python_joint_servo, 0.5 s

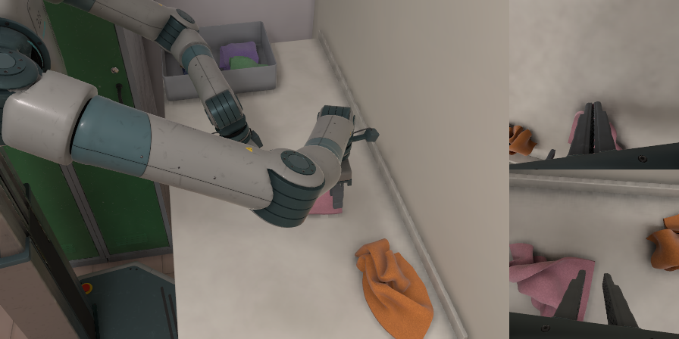R joints 67 25 -96 76 67 -67 -110, 681 -158 71, 11 -2 -99, -23 -97 -1, 31. L joints 49 14 -87 103 33 -81 -81, 512 -71 77, 29 -17 -94, -15 96 -22, 3. Torso joints 937. Base. Camera 258 -855 1029, 20 65 -73, 95 -30 -1
right.servo_j([1.177, 0.437, -1.679, 1.320, 1.165, -1.174, -1.917])
right.gripper.move(0.031)
left.servo_j([0.853, 0.239, -1.516, 1.792, 0.570, -1.410, -1.421])
left.gripper.move(0.003)
torso.move(0.937)
base.move(0.000, 0.000, 0.000)

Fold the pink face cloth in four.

right.servo_j([1.175, 0.393, -1.687, 1.256, 1.183, -1.170, -2.015])
left.servo_j([0.854, 0.239, -1.516, 1.792, 0.571, -1.410, -1.422])
left.gripper.move(0.000)
